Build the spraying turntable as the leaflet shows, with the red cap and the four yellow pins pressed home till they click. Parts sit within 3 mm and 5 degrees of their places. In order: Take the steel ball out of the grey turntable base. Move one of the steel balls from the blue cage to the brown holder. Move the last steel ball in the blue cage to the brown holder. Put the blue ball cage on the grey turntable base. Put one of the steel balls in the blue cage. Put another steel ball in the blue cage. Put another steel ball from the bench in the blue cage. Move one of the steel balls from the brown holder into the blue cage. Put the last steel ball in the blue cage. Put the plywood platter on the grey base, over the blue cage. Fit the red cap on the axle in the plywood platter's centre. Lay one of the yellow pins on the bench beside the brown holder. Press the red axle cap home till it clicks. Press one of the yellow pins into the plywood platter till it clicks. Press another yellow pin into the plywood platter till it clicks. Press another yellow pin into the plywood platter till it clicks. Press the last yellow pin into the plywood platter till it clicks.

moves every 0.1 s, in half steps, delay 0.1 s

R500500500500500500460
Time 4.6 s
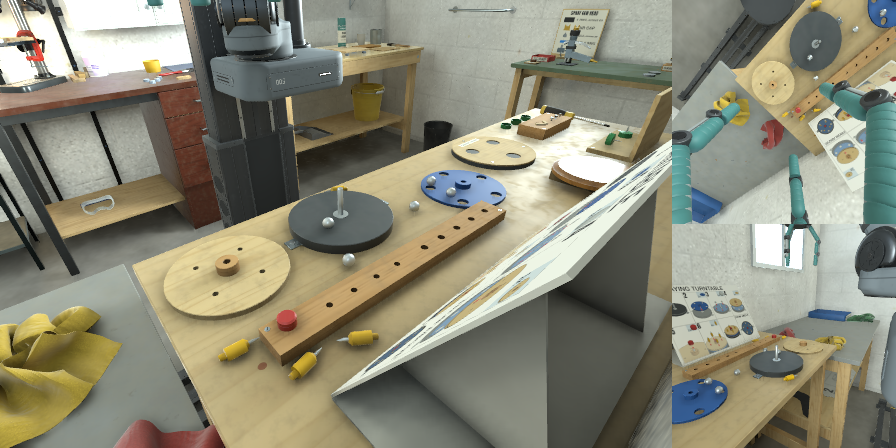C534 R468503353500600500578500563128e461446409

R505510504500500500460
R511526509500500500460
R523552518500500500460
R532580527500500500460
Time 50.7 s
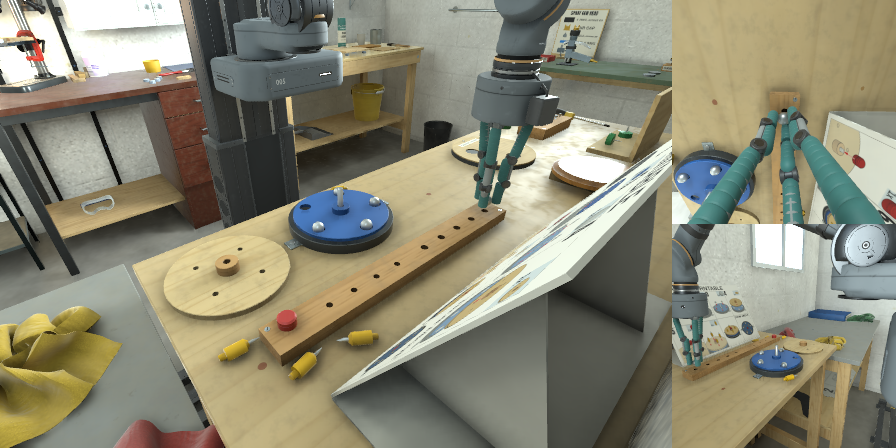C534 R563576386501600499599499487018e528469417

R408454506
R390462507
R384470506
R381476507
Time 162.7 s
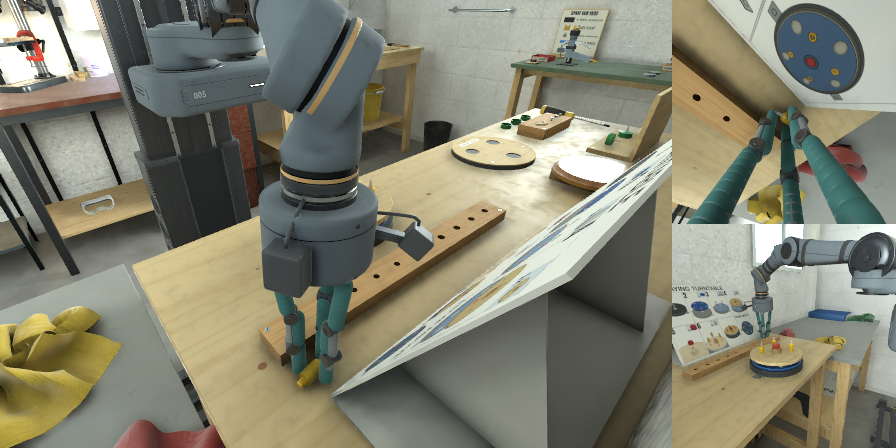C534 R491586310494599492563498423021e476495369

R499468502501502498500
R501446518501506487500
R502432536501512477500
R504432556504516471500
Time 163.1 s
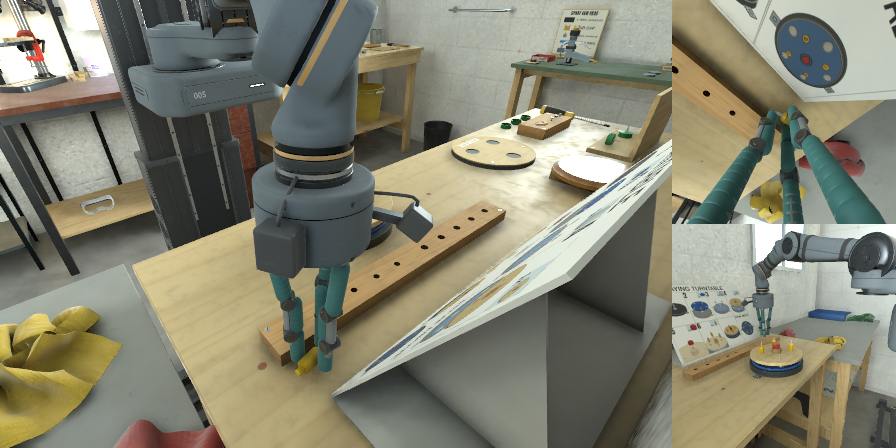C534 R491580312497600492562495421021e475489371

R506442572505516467500
R505456579507518464500
R504464580510518463500
R504470580512518462500
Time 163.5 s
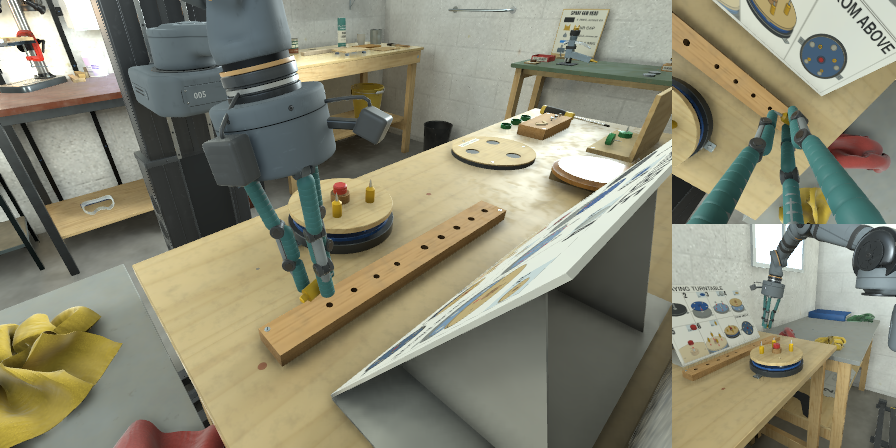C534 R492567326521597493549483414021e467472384

R507474579515518461500
R507478579515518461500
R506482581516518459500
R506484581517516460500e455500533
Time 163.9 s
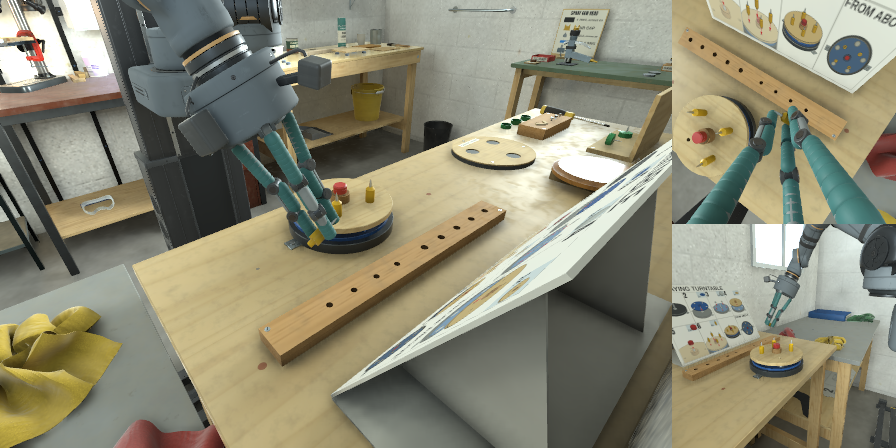C534 R493561343548588495530479407021e458464396

R507486579520514459500
R509490580520512459500
R509492580520512459500
R508494582522512459500
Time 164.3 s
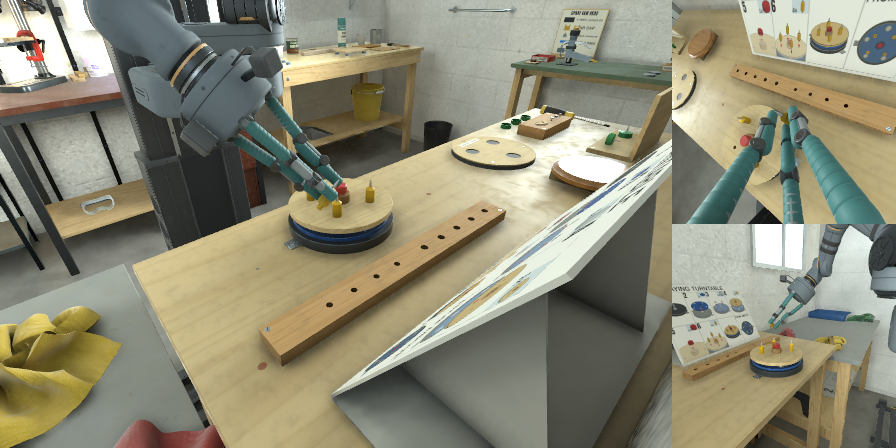C534 R494558361572570498513484402021e448464402

R509494585524510460500
R509496585523508462500
R508500586523506462500
R509506589523504462500
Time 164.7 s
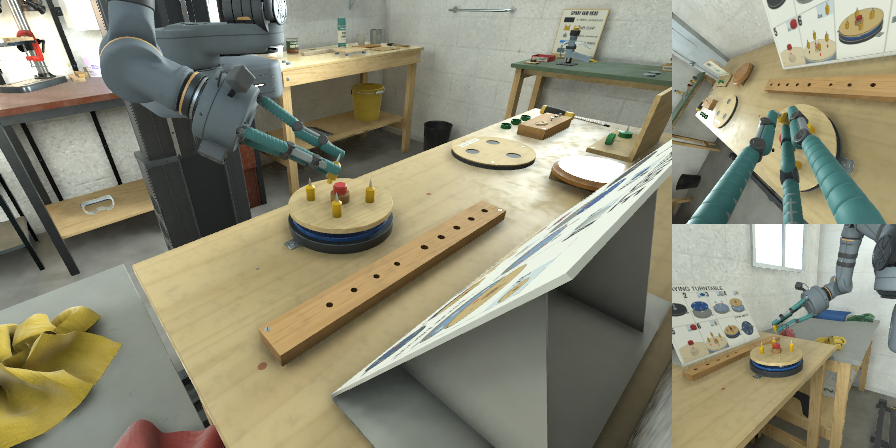C534 R496556379589546499501498400021e438469403

R509512589522502464500e446576474
R509520585521502468500
R508528578518500473500e440594467
R506530553512500481500e458582477
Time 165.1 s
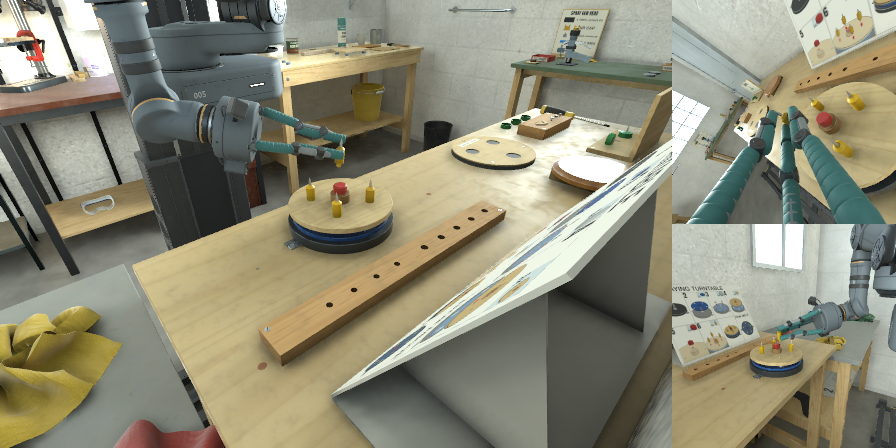C534 R498559398598520501498514401021e426485399

R502528525507498490500e479560489
R502520512503496497500
hold
hold
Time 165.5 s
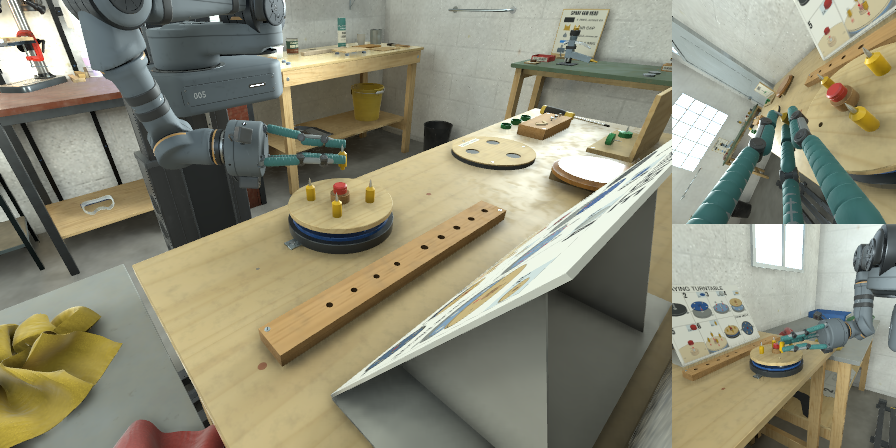C534 R499565405600510502500521402021e420500395

hold
R498506488
R498512475
R499522473
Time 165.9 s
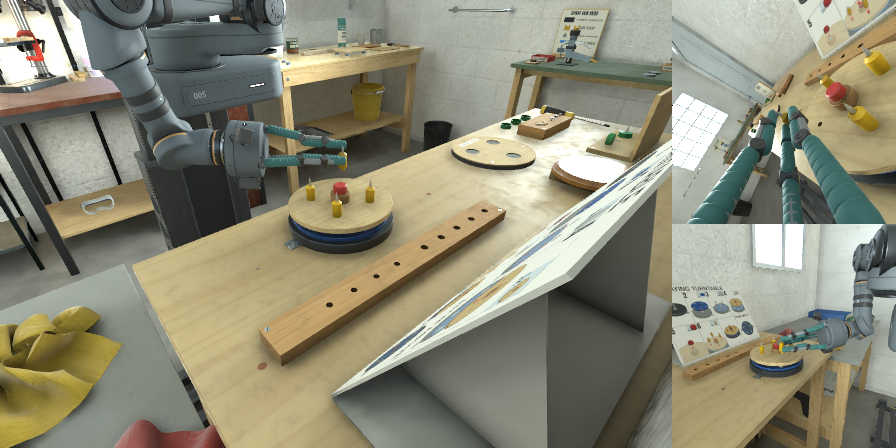C534 R499565404599510502500521402021e420499395

R499528478
R498522488
R499514497
R500512500
